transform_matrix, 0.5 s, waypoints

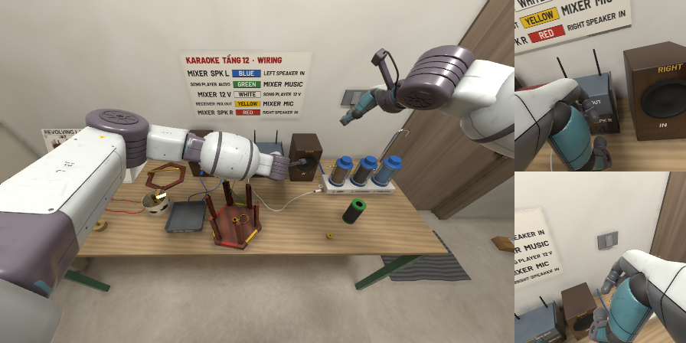R 650 -294 464, 36 43 -83, 76 -64 -1, 15, tips 24 33 133, 26 83 135, 9 55 93. L 720 -114 146, 23 -28 -93, -94 -30 -14, 15, tips 24 -33 133, 26 -83 135, 9 -55 93. Base. Head 0 45. Camera 121 0 743, 71 0 -71, 0 -100 0
right matrix: 0.536 0.765 0.358 0.650 0.630 -0.644 0.434 -0.294 0.563 -0.007 -0.826 0.464; gripper: 0.015; thumb: 0.024 0.033 0.133; index: 0.026 0.083 0.135; middle: 0.009 0.055 0.093
left matrix: 0.239 -0.944 0.226 0.720 -0.913 -0.298 -0.278 -0.114 0.330 -0.140 -0.933 0.146; gripper: 0.015; thumb: 0.024 -0.033 0.133; index: 0.026 -0.083 0.135; middle: 0.009 -0.055 0.093
base: 0.000 0.000 0.000
head: -0.001 0.784

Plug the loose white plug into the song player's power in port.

right matrix: 0.535 0.765 0.359 0.649 0.628 -0.644 0.436 -0.294 0.565 -0.007 -0.825 0.465; thumb: 0.024 0.034 0.133
left matrix: 0.419 -0.898 0.133 0.709 -0.900 -0.430 -0.068 -0.297 0.118 -0.091 -0.989 0.086; thumb: 0.024 -0.034 0.133; index: 0.025 -0.084 0.135
head: -0.002 0.784
